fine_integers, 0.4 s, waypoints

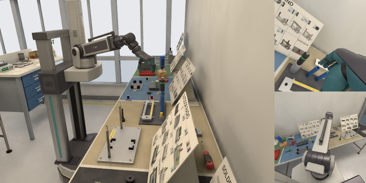R 570 -250 264, 0 2 -100, 98 -18 0, 78, tips 15 1 122, 21 94 122, 4 94 123, -12 94 120, -28 94 102. Base. Camera 698 -1554 587, -14 93 -34, 99 14 -3
56965,-25008,26424,-24054,-19959,-182,7795,1533,122,12198,2127,9410,12179,402,9424,12275,-1242,9441,11968,-2823,9362,10203,0,0,0

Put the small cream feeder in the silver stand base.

63471,-11535,23309,-24358,-19091,-811,7761,1538,94,12197,2120,9324,12148,402,9466,12299,-1249,9491,11971,-2837,9371,10206,0,0,0
